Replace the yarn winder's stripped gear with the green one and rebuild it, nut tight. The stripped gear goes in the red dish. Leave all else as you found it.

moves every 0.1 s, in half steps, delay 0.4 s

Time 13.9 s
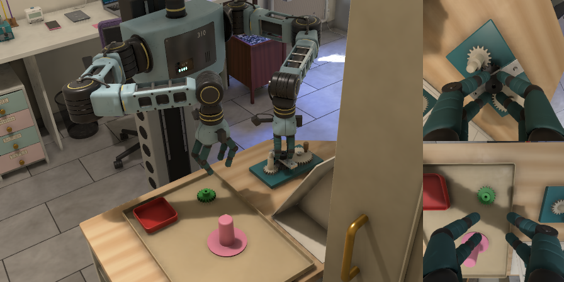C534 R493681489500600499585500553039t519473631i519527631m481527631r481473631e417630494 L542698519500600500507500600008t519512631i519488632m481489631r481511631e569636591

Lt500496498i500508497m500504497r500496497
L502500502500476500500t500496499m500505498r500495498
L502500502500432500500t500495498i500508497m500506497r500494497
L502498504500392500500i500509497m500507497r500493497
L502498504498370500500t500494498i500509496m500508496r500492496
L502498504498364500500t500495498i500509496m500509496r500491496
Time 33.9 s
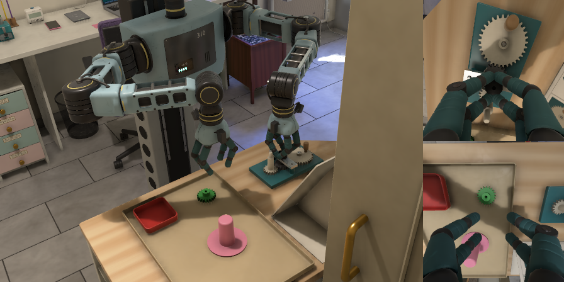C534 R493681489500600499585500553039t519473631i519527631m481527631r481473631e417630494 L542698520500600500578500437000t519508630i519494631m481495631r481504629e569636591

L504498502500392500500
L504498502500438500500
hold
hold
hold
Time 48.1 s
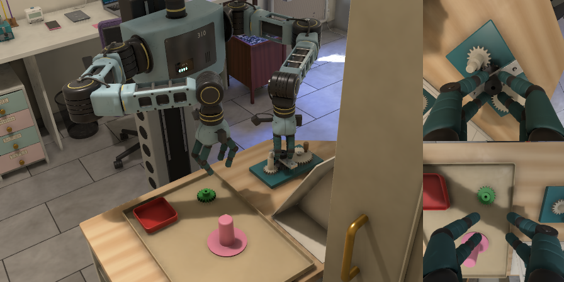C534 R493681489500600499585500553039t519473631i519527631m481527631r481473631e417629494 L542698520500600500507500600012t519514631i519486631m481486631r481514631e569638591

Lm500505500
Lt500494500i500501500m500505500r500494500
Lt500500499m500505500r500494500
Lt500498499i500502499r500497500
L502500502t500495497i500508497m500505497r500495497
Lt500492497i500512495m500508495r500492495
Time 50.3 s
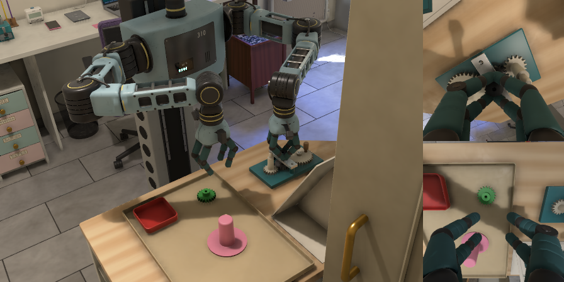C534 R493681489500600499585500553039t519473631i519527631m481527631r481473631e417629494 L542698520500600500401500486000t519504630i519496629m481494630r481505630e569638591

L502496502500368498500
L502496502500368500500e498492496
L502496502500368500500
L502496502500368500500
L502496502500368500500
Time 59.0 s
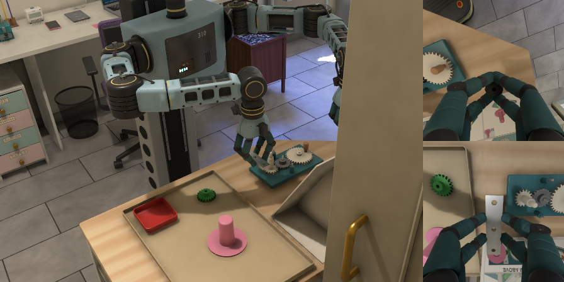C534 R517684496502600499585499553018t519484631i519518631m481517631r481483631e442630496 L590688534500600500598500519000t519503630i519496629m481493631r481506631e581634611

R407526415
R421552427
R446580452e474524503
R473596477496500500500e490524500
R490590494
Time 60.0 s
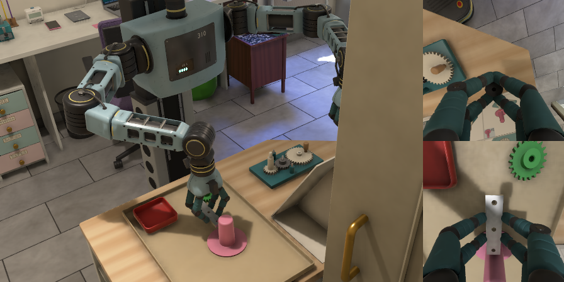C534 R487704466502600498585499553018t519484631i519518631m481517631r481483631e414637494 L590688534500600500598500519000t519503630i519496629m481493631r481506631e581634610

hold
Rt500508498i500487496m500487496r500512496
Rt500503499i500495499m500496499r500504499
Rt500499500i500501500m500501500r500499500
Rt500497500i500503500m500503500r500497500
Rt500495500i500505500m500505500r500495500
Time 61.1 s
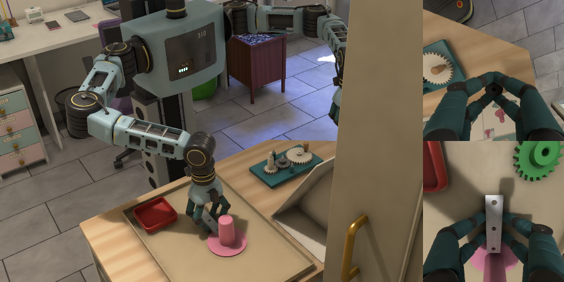C534 R486709466502600497585500553024t519481631i519521631m481522631r481479631e414639494 L590688534500600500598500519000t519503630i519496629m481493631r481506631e581634610

R500452502t500499500i500499500
R500420502t500504500i500494499m500493498r500506499
R504398506t500503500i500497500m500500499r500499500
R521400523502494502500t500503500i500495499m500495499r500505499
R543414542502484502500i500500501m500503501r500497501
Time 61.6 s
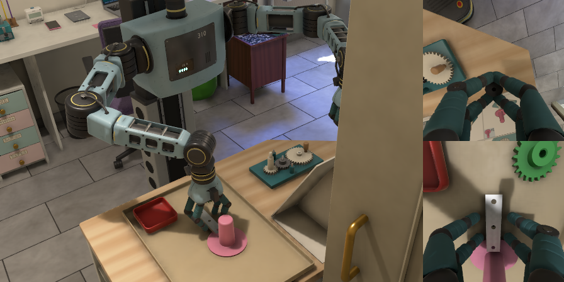C534 R487708466502600497585500553039t519472631i519528631m481525631r481476631e414639494 L590688534500600500598500519000t519503630i519496629m481493631r481506631e581634610

R564442558502472502500
R576466569500462502500
R579484573500456502500m500502500
R581490575500456502500e574486501
R581492575502456502500e578486505
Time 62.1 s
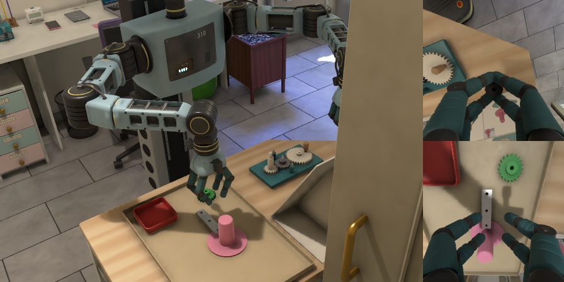C534 R491688471502600497582500558032t519476631i519524631m481522631r481478631e415633494 L590688534500600500598500519000t519503630i519496629m481493631r481506631e581634610

R581492577502454502500e580490509
R579494577502454500500
R581494575500454500500
R579494575500456500500
R579494575500456500500
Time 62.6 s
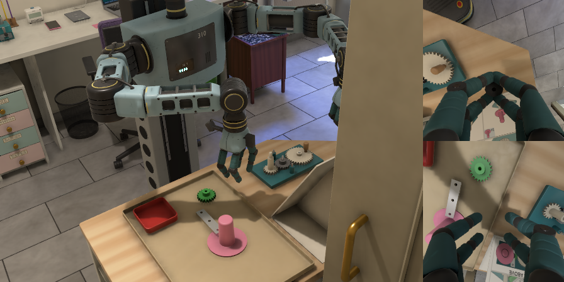C534 R507684485501600498561501579033t519476631i519525631m481524631r481476631e430630494 L590688534500600500598500519000t519503630i519496629m481493631r481506631e581634610

R579492575502454500500
R581494575502454500500
R579496575500454500500 L498498502
R575506573500458498500
R562530560500468498500
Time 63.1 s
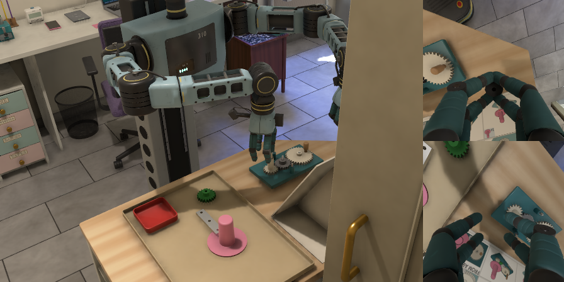C534 R528683503500600499527501596033t519476631i519525631m481525631r481476631e449629498 L590688534500600500598500519000t519503630i519496629m481493631r481506631e581634610

R545556542500480498500
R523568523
R508560508500496498500
R498538500
hold
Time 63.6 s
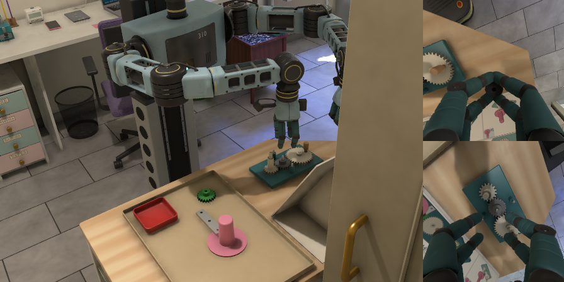C534 R544686518499600500496500600033t519476631i519525631m481525631r481476631e467630508 L590688534500600500598500519000t519503630i519496629m481493631r481506631e581634611

hold
hold
R498518500500502500500
R498534500
R498544500
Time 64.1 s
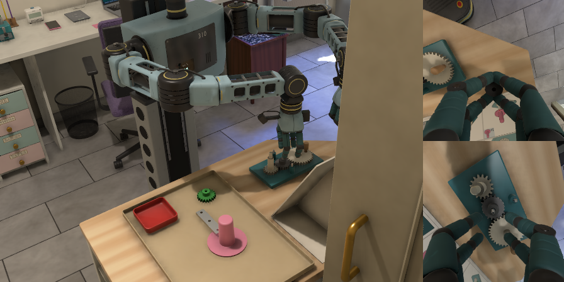C534 R547695520500600500493500600033t519476631i519525631m481525631r481476631e471636510 L590688534500600500598500519000t519503630i519496629m481493631r481506631e581634611

R498542500
R496528500
hold
hold
hold
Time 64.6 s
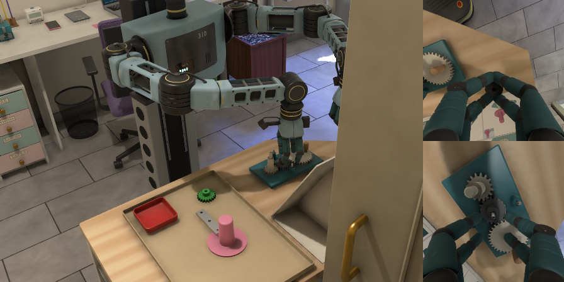C534 R547701520499600500494500600033t519476631i519525631m481525631r481476631e471638510 L590688534500600500598500519000t519503630i519496629m481493631r481506631e581634611

Rt500511500i500487499m500488500r500513499
hold
Rt500511500i500488500m500488500r500512500
Rt500503499i500494498m500495498r500505498
Rt500505497i500490495m500493496r500507496
Rt500508497i500485494m500491496r500510496
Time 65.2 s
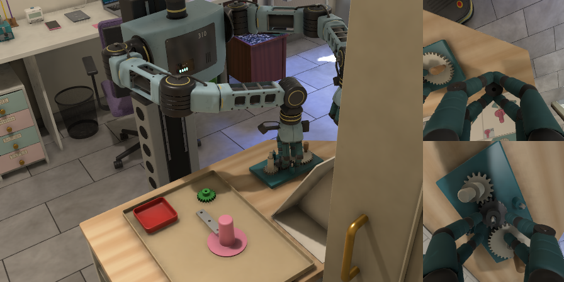C534 R547704520500600500494500600029t519478631i519523631m481523631r481477631e471640510 L590688534500600500598500519000t519503630i519496629m481493631r481506631e581634611

R498492500t500511496i500484494m500490496r500511496
R498478502i500483494m500491497r500509497
R498464502t500512496i500482493m500492497r500507497
R496458502t500512496i500480493m500491497r500508497
R496454500t500513496i500479492m500490496r500509496
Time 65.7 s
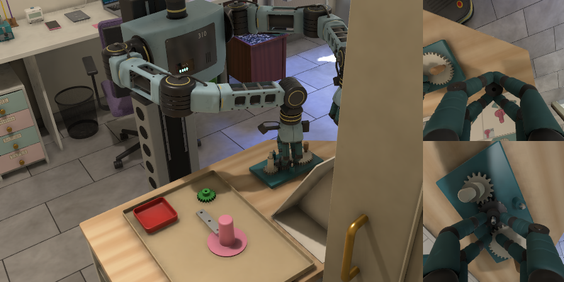C534 R547704520499600500494500600016t519484631i519516631m481509628r481492628e471640510 L590688534500600500598500519000t519503630i519496629m481493631r481506631e581634610

R498452500t500514495i500478491m500489495r500511495
R494440498t500515494i500477489m500488494r500512494
R484426495i500475488m500487493r500513493
R459424483t500516493i500474487r500514492
R425438467t500517493i500473487m500485492r500515492
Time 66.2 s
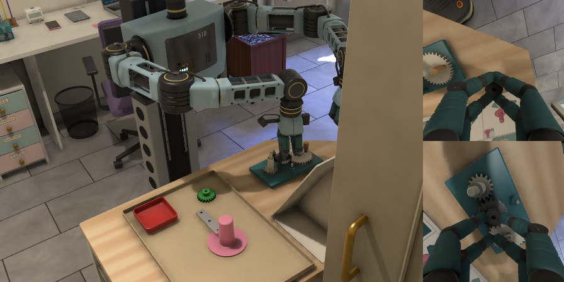C534 R547697520500600500494500600015t519485631i519516632m481506628r481495628e471636510 L590688534500600500598500519000t519503630i519496629m481493631r481506631e581634611

R396460452
R380482444
R374496442
R372504441502502502500
R372506441
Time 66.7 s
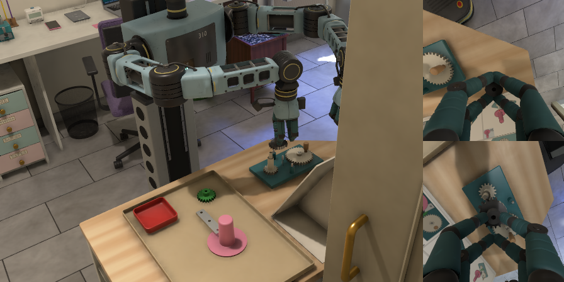C534 R543684518500600500494500600014t519485631i519516632m481506628r481495628e465630506 L590688534500600500598500519000t519503630i519496629m481493631r481506631e581634611

R372506441
R372506441
R374506442e380504502
R374506444
R374506444500502502500
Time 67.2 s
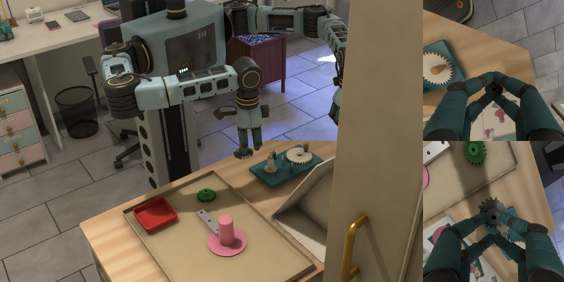C534 R517681505501600500494500600014t519485631i519516632m481506628r481495628e438630495 L590688534500600500598500519000t519503630i519496629m481493631r481506631e581634611

R374506444
R374504442
R374506442
R374512444
R390530450
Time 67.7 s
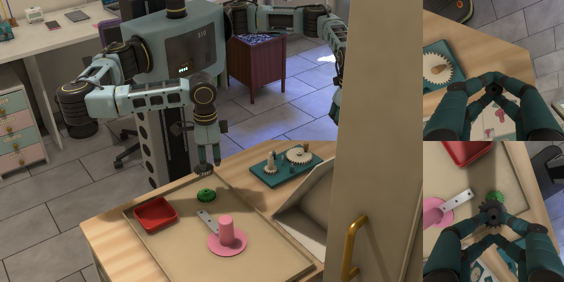C534 R487682491501600500495500600014t519485631i519516632m481506628r481495628e410631496 L590688534500600500598500519000t519503630i519496629m481493631r481506631e581634610

R415558463
R445576478
R472572489
R490552498
R498526502
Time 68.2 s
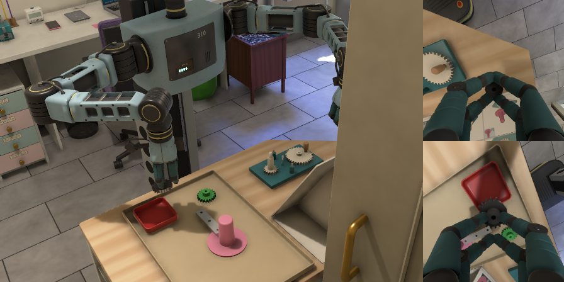C534 R460685478501600500495500600014t519485631i519516632m481506628r481495628e388635505 L590688534500600500598500519000t519503630i519496629m481493631r481506631e581634610

hold
hold
hold
hold
hold
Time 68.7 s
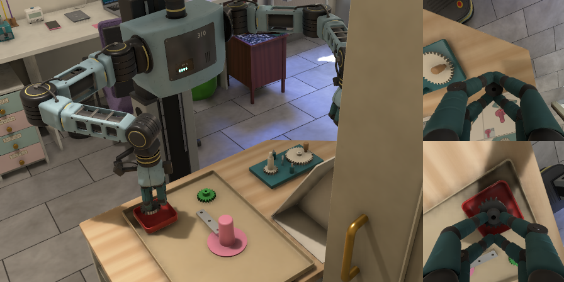C534 R453698475500600501495499600014t519485631i519516632m481506628r481495628e384637508 L590688534500600500598500519000t519503630i519496629m481493631r481506631e581634610

hold
R504498504
hold
hold
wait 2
R500510504
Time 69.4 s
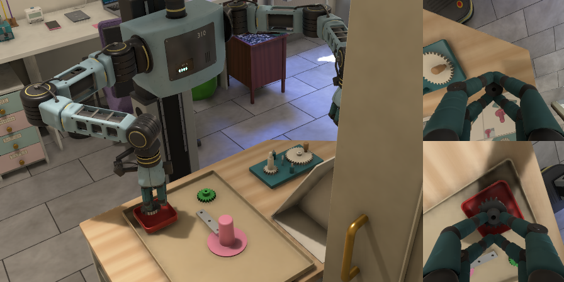C534 R453698475500600500495500600014t519485631i519516632m481506628r481495628e384637508 L590688534500600500598500519000t519503630i519496629m481493631r481506631e581634610

R502520506
R502528506
R500528504
R498526502
R500522502498500500500
R500516504
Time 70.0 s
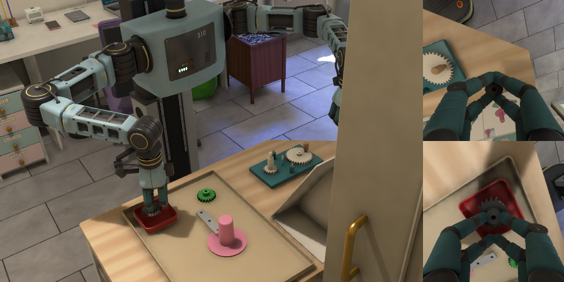C534 R454700475500600500495500600014t519485631i519516632m481506628r481495628e384637507 L590688534500600500598500519000t519503630i519496629m481493631r481506631e581634610

hold
hold
hold
R500498502
hold
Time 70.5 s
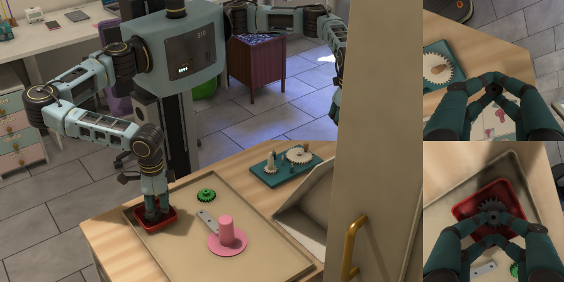C534 R454706475500600500495500600014t519485631i519516632m481506628r481495628e385638507 L590688534500600500598500519000t519503630i519496629m481493631r481506631e581634610

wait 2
Rt500510496i500483493m500491495r500509495
Rt500502499i500497499m500498499r500502499
Rt500498500i500502500m500502500r500498500
Rt500496500i500504500m500504500r500496500
Rt500493500i500507500m500510501r500488501
Rt500490500i500510499m500514502r500485502
Rt500494500i500508499m500513502r500486502
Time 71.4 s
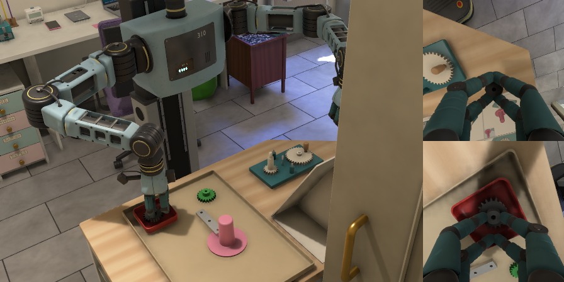C534 R454706476500600500495500600016t519484631i519517632m481507628r481494628e385638507 L590688534500600500598500519000t519503630i519496629m481493631r481506631e581634610

Rt500498500i500503500
Rm500505501r500495501
Ri500498500r500497501
R500492502
R500474502
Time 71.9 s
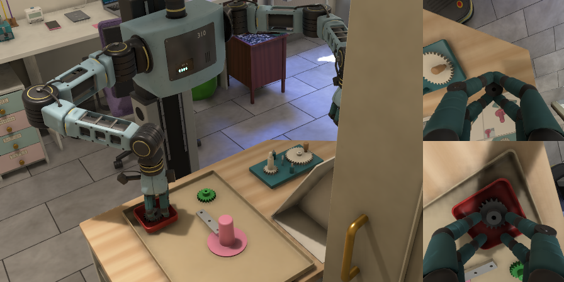C534 R454706475500600500495500600035t519475631i519526631m481520630r481480630e385638507 L590688534500600500598500519000t519503630i519496629m481493631r481506631e581634610

R510456506m500501500
R531446517
R557452532
R585468543
R600486552
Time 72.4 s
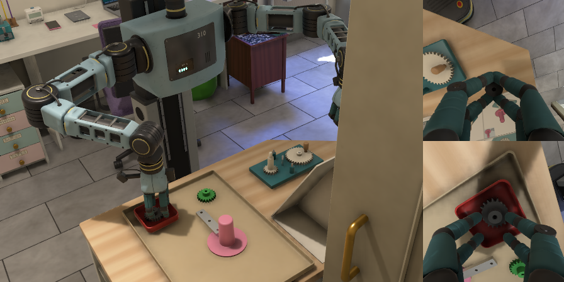C534 R454704475500600500495500600033t519475631i519525631m481523631r481476631e384638507 L590688534500600500598500519000t519503630i519496629m481493631r481506631e581634610

R610496556
R608498556e593498459
R600500554
R584504545
R559514534
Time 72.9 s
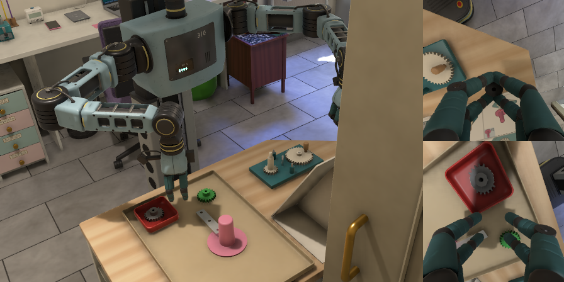C534 R467696482500600499495501600033t519475631i519525631m481524631r481476631e393637502 L590688534500600500598500519000t519503630i519496629m481493631r481506631e581634610

R535520521
hold
R506506504
R500500502
hold
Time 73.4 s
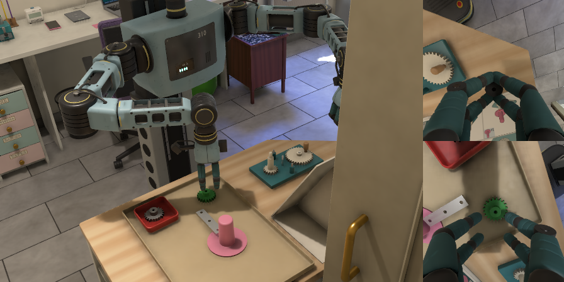C534 R489697493499600500495500600033t519475631i519525631m481524631r481476631e411638495 L590688534500600500598500519000t519503630i519496629m481493631r481506631e581634610

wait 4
R498500502
hold
hold
hold
R498516500
R498532500
R498542500
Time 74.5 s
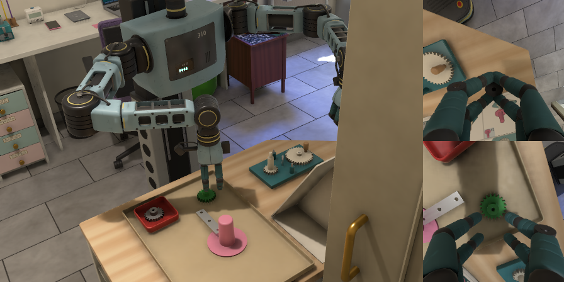C534 R490699493500600500495500600033t519475631i519525631m481524631r481476631e413639495 L590688534500600500598500519000t519503630i519496629m481493631r481506631e581634610

R498540502
R498526502
hold
hold
hold
Rt500506500i500494500m500495500r500506500
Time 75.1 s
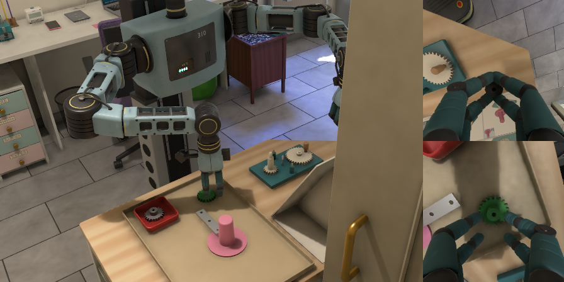C534 R490705493500600500495500600033t519475631i519525631m481524631r481476631e414641495 L590688534500600500598500519000t519503630i519496629m481493631r481506631e581634610

Rt500512500i500488500m500489500r500512500
Rt500512500i500488500m500489500r500512500
Rt500502499i500496499m500497499r500503499
R500498502t500502498i500494497m500496498r500504497
R500480502t500505497i500490496m500494497r500506497
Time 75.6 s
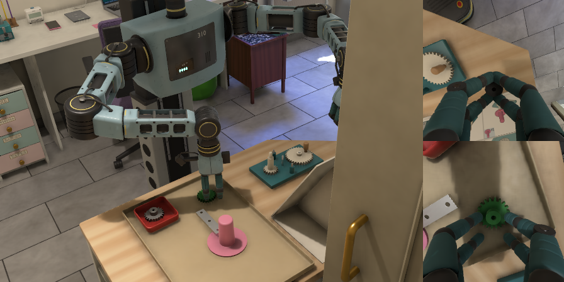C534 R489707493500600500495500600028t519478631i519522631m481522631r481478631e414641495 L590688534500600500598500519000t519503630i519496629m481493631r481506631e581634610

R500454502t500511497i500487496m500489497r500512496
R500424502t500511497i500486496m500489497r500511497
R504404504t500511497i500485495m500491497r500509497
R527400515t500511496i500483493m500493497r500507497e530462495 Le498498496
R555410528502498500500i500481492m500492496r500508496
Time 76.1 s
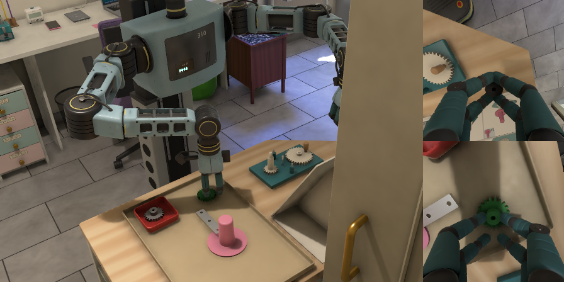C534 R490705493500600500495500600016t519483630i519516630m481512629r481489629e414641495 L590688534500600500598500519000t519503630i519496629m481493631r481506631e581634610

R585436541t500512496i500480492m500491496r500509496
R602460550t500513495i500479491m500490495r500510495
R612478554t500514495i500478491m500489495r500511495
R614486556t500514494i500476489m500488494r500512494
R614490558t500515493m500487493r500513493
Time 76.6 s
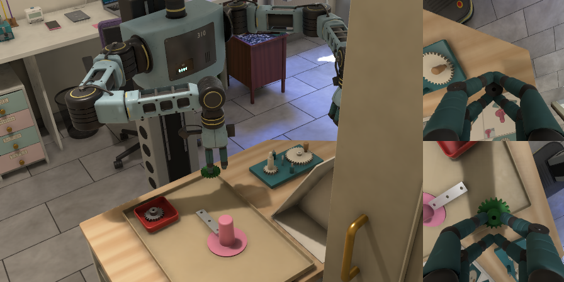C534 R496685496500600500495500600015t519485631i519517631m481507628r481495628e417634494 L590688534500600500598500519000t519503630i519496629m481493631r481506631e581633610

R614492556498498498500t500516493i500474487m500486492r500514492
R614492556
R612494554
R604510552
R590530545
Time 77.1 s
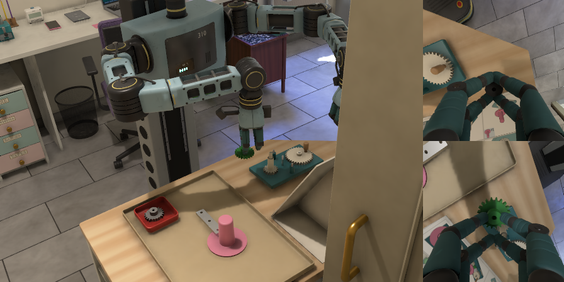C534 R521681507499600501495499600014t519486630i519516631m481507628r481495628e443632496 L590688534500600500598500519000t519503630i519496629m481493631r481506631e581633610

R561548532
R533556517
R510550504
R500536500
R496520500
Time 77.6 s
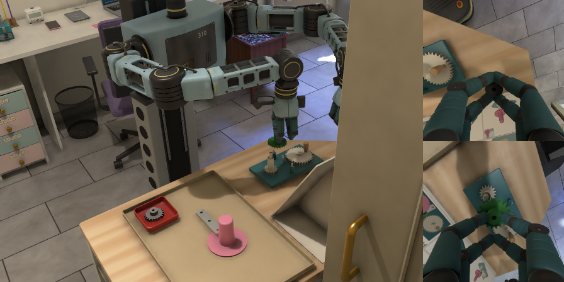C534 R544683519499600500494500600014t519486630i519516631m481506628r481495628e467632507 L590688534500600500598500519000t519503630i519496629m481493631r481506631e581633611

hold
hold
hold
hold
hold
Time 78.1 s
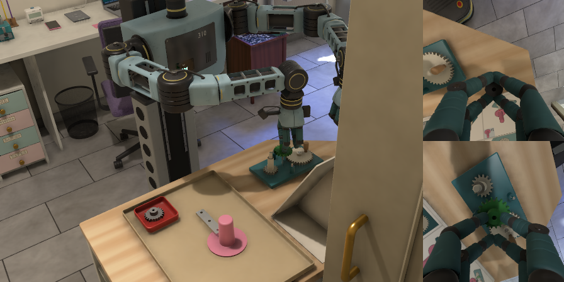C534 R547692520500600500494500600014t519486630i519516631m481506628r481495628e471636510 L590688534500600500598500519000t519503630i519496629m481493631r481506631e581633611

hold
R496498500
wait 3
R496500500500496500500
R496502500500492500500
R496506500500490500500
R496510500
R496512500
R498512500
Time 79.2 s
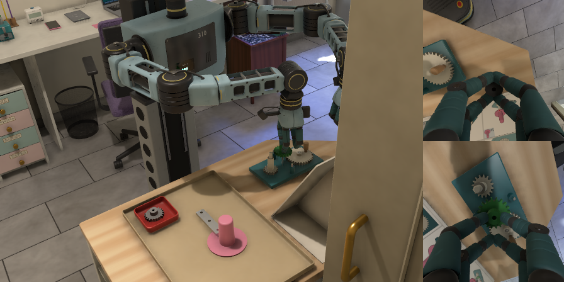C534 R547692520500600500493500600014t519486630i519516631m481506628r481495628e470636510 L590688534500600500598500519000t519503630i519496629m481493631r481506631e581633611

R498512500
R498512502
R498512502
R498514500
R496512500
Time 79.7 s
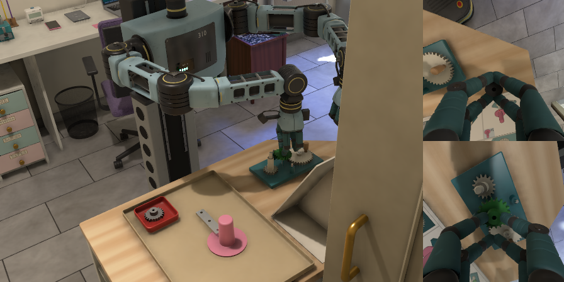C534 R547695519500600500489500599014t519486630i519516631m481506628r481495628e470637510 L590688534500600500598500519000t519503630i519496629m481493631r481506631e581633611

R496512500
R496514500
R498514500
R498514500
R498512500
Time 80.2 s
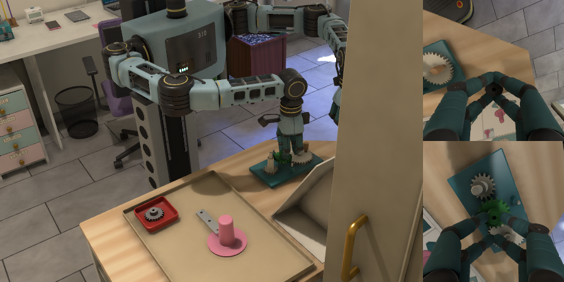C534 R547698520500600500489500599014t519486630i519516631m481506628r481495628e470638510 L590688534500600500598500519000t519503630i519496629m481493631r481506631e581633611

R496512500
R496512500t499515494i501473487
R496514500
R498514500
R498514500
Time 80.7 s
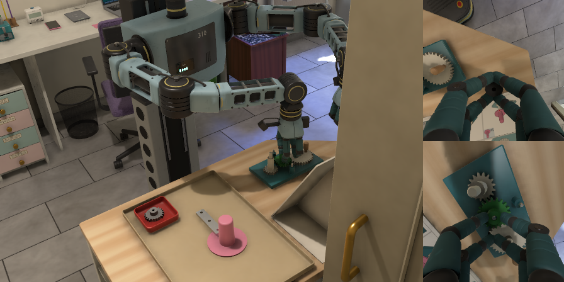C534 R547701520500600500489500599014t519486630i519516631m481506628r481495628e471640510 L590688534500600500598500519000t519503630i519496629m481493631r481506631e581633611

R498512500
R498510500
R498498500
hold
hold
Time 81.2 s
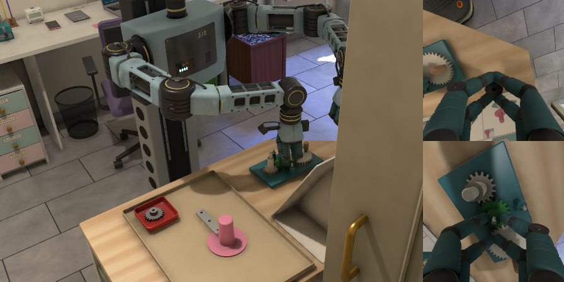C534 R547704520500600500489500599014t518486631i519516631m481506628r481495628e471641510 L590688534500600500598500519000t519503630i519496629m481493631r481506631e581633611

hold
hold
hold
Rt500509497i500483494m500491496r500508496
Rt500502499i500497499m500498499r500501499
Rt500498500i500502500m500502500r500498500
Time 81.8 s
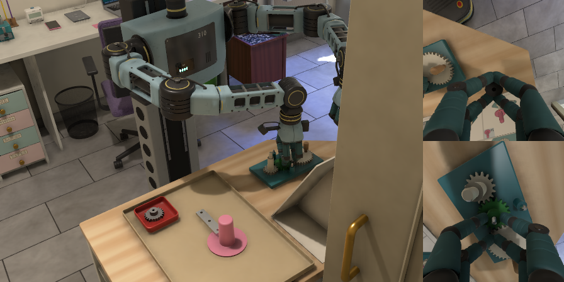C534 R546704520500600500489500599014t518486631i519516631m481506628r481495628e471642510 L590688534500600500598500519000t519503630i519496629m481493631r481506631e581633610

Rt500496500i500504500m500504500r500496500
Rt500492500i500507500m500510501r500489501
Rt500490500i500510499m500513502r500485502
Rt500494500i500510499m500513502r500486502
Ri500505500m500509502r500490502
Ri500499500m500506501
Rr500496501
R496492500
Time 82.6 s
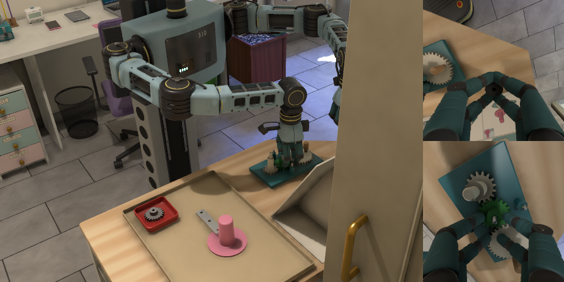C534 R547704520500600500489500599029t518478631i519523631m481515629r481486629e471641510 L590688534500600500598500519000t519503630i519496629m481493631r481506631e581633611

R496470500
R496444500
R494416500500500498500
R486404492500502498500
R467414473498510500500
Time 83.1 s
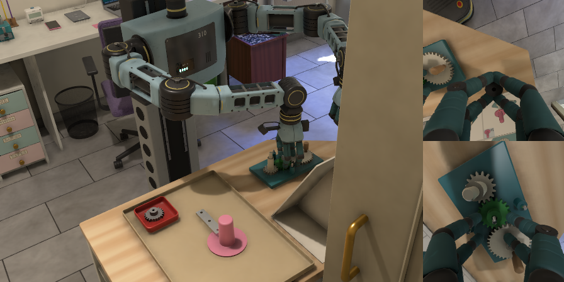C534 R547703520500600500489500599035t518475631i519526631m481524631r481476631e471641510 L590688534500600500598500519000t519503630i519496629m481493631r481506631e581633611

R446438454498522500500
R430468442500534500500
R422488435500540500500
R420500433500544500500
R420504431500544500500
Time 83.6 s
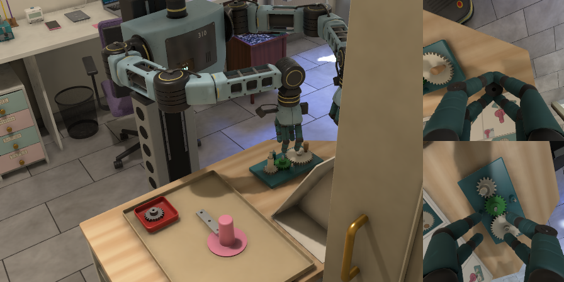C534 R545687518501600499491501600034t518475631i519526631m481524631r481475631e468634508 L590688534500600500598500519000t519503630i519496629m481493631r481506631e581633611

R420506431500544500500
R420506433500544500500
R420504433500546500500
R422504433500546500500
R422504433500544500500
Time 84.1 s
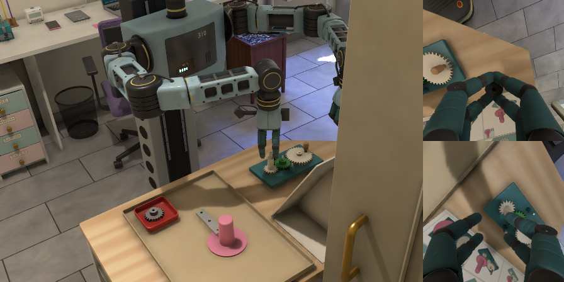C534 R529683504502600498520501598034t518475631i519526631m481524631r481475631e451632499 L590688534500600500598500519000t519503630i519496629m481493631r481506631e581633611

R422504433500544500500
R422504433498544500500
R422504433498544500500
R422504433498544498500
R424510435500542498500
